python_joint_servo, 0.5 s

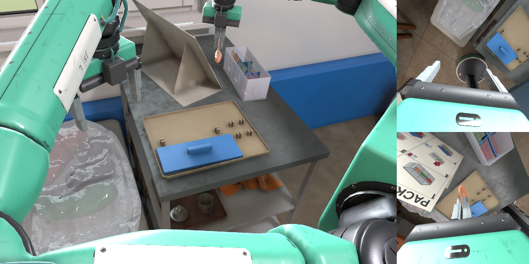R joints 103 38 -96 81 -80 93 -78, 680 -244 1053, 0 0 -100, -86 -51 -1, 2. L joints 114 51 -90 104 -70 104 -125, 538 267 1159, 0 0 -100, 0 -100 0, 110. Torso joints 604. Base. Camera 128 510 1530, 46 -57 -68, -75 -66 5
right.servo_j([1.802, 0.663, -1.680, 1.411, -1.398, 1.623, -1.363])
right.gripper.move(0.002)
left.servo_j([1.995, 0.892, -1.579, 1.811, -1.230, 1.815, -2.181])
left.gripper.move(0.110)
torso.move(0.604)
base.move(0.000, 0.000, 0.000)

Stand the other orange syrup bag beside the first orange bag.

right.servo_j([1.789, 0.797, -1.706, 1.309, -1.431, 1.626, -1.775])
right.gripper.move(0.005)
left.servo_j([1.996, 0.891, -1.579, 1.810, -1.230, 1.816, -2.181])
